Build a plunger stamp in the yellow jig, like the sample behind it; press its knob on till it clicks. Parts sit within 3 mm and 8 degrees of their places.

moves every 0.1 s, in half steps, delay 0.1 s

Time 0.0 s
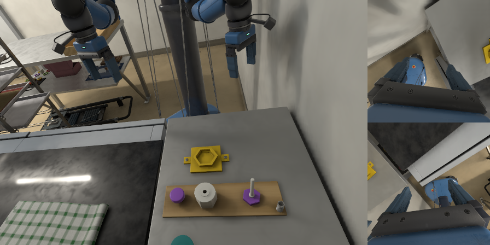C543 R422581401502600492412505547094e413550480 L534598408504599489431495428094e504565485

hold
B501504497
B505516488
B510530476
B515542467
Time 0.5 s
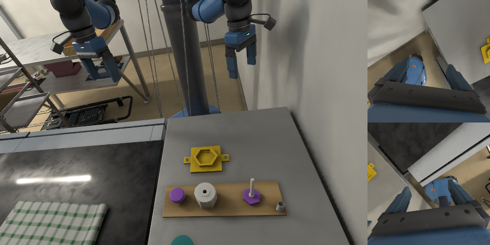C543 R421580400502600492413506549094e414550479 L533597404505599488429495430094e505565482

B518550462
B519552460
B517548462
B514539469
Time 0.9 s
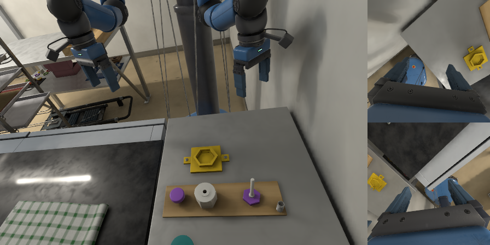C543 R424581387501600492419505559094e424550469 L536599378502599489421495438094e515565462

B509527478
B504512489
hold
hold
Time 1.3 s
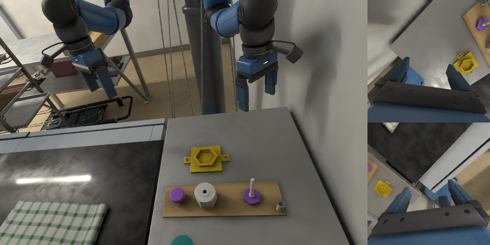C543 R424581381500600493423505563094e430550462 L535599366502599489418495443094e521565448

hold
hold
hold
hold
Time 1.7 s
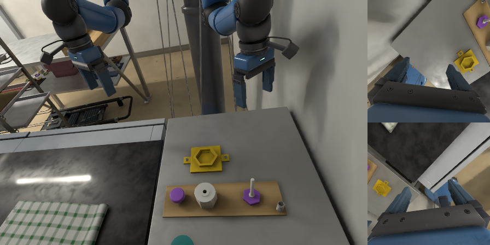C543 R423581383501600492423506563094e430550463 L534598368502599488418495443094e520565449

hold
hold
hold
L496498494498484502460
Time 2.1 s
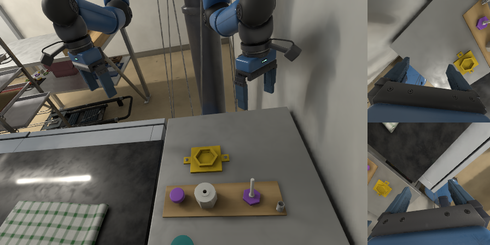C543 R424581382501600492423505563094e430550462 L535598367502599488418495443094e520565449

L497498480496466504460
L496498468494448506460
L493496461493434510500
L489496457491426511460
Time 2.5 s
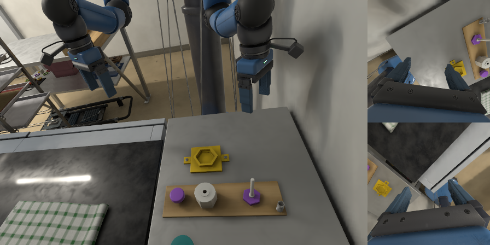C543 R423581383501600492423505563094e430550462 L534598362503599486440490421080e521565447

L489496453491422513460
L487494453491420515474
L487494451491420515500
L485496449491420517500
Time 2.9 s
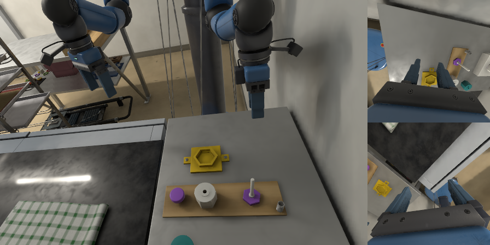C543 R423581383501600492423505563094e430550462 L531597352502598481497481402036e521564440

L485494447491420519500
L485494447491422519500
L484496445491422519500
L482496441491422521500
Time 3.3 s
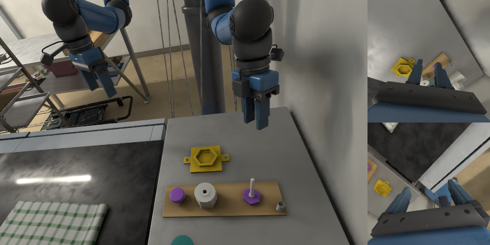C543 R423581382501600492423505563094e430550462 L528596340502597475556478420032e522563431

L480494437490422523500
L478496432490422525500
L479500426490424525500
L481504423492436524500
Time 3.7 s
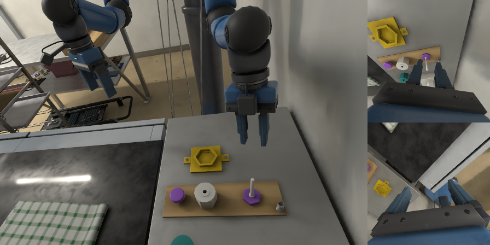C543 R423581383501600492423505563094e430550462 L523596325501595469594488468032e521561421

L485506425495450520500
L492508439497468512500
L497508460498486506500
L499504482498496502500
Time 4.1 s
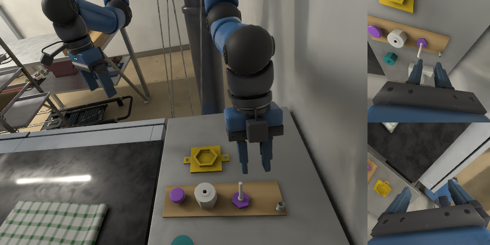C543 R423581382501600492423505563094e430550462 L520598310500594467600500500032e520556409

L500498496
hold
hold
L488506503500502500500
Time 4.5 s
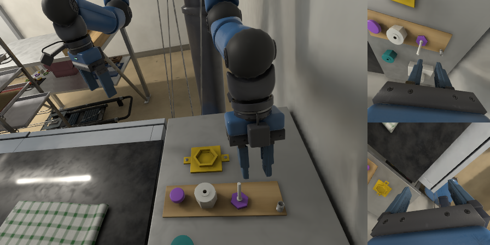C543 R423581383501600492423505563094e430550462 L520598308500594466600500501032e520555407

L476514502500504500500
L466520504500504500500
L462524504500504500500
L474532500
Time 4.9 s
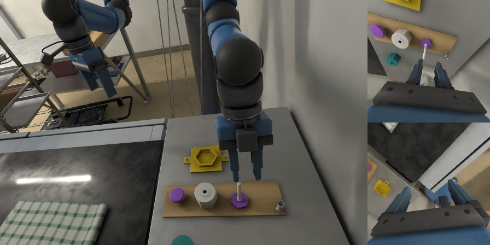C543 R423581382501600492423505563094e430550462 L514601309499594466600500498032e519556408

L490540497500502500500
L498542494
L501540492
L500536494
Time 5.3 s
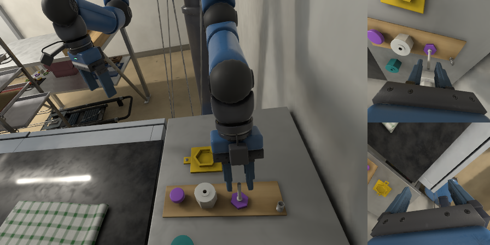C543 R423581383501600492423505563094e430550462 L512610308499594466600500497032e518556408

L500530496500500500468
L500516498
L500506498
hold
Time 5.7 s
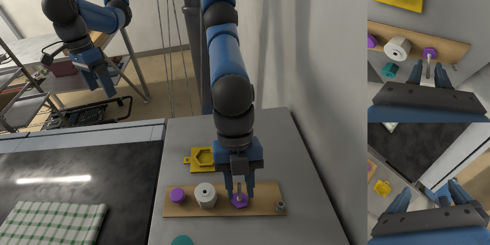C543 R423581382501600492423505563094e430550462 L512616307499594467600500497027e518555406

hold
hold
hold
hold
L498484502
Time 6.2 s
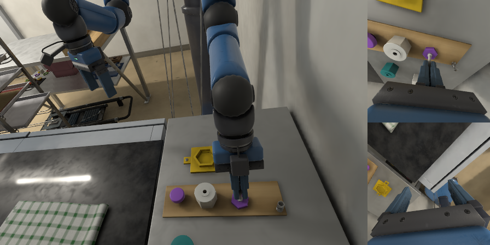C543 R423581382501600492423505563094e430550462 L512616307499594467600500497007e518555406

L498468506
L488464525500506500500
L475470548500512500500
L463482568500516500500
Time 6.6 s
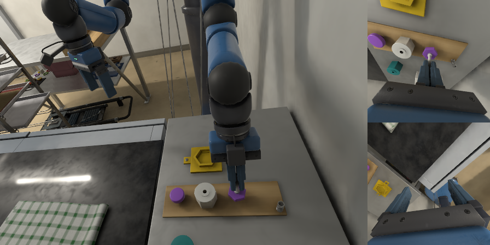C543 R423581382501600492423505563094e430550462 L510610311498594467600500494007e518556409

R500498502 L457492579500520500500
L452498585500522500500
L454502583500520500500
L461508574500516500500
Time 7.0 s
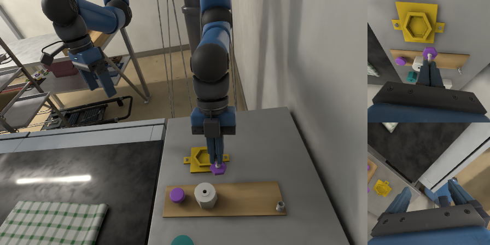C543 R423581383501600492423505563094e430550462 L500608328493594467598499479007e517562424

L468512560502510500500
L477514543502506502500
L486512529
L493508516500500500500
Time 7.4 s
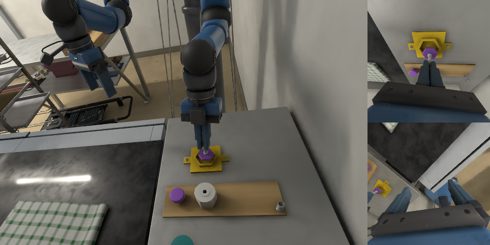C543 R423581383501600492423505563094e430550462 L494610340491594468596500472007e518564436

hold
hold
hold
hold
L500508498
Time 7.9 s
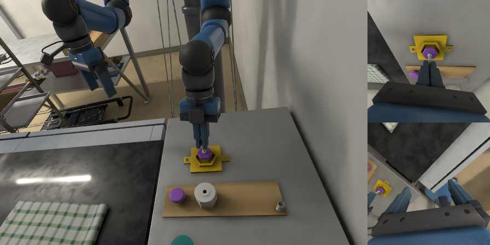C543 R423581383501600492423505563094e430550462 L493611342491594468596500472007e518564438

L500516496
L500516498
L500510500
L500508500
